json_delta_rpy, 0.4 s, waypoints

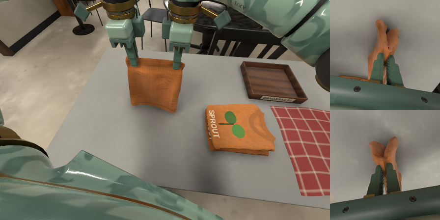R 489 121 204, -2 4 -100, -96 -27 1, 8. L 452 245 205, 1 -4 -100, 96 28 0, 8. Base. Camera 175 27 456, 49 21 -84, 39 -92 0

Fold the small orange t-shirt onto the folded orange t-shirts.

{"right": {"position": {"x": 0.4, "y": 0.4, "z": 24.9}}, "left": {"position": {"x": 0.4, "y": -0.2, "z": 24.9}, "rotation": {"roll": 0.0, "pitch": 0.1, "yaw": 0.0}}, "base": {"forward": -0.1, "left": 0.1, "turn_left": 0.0}}
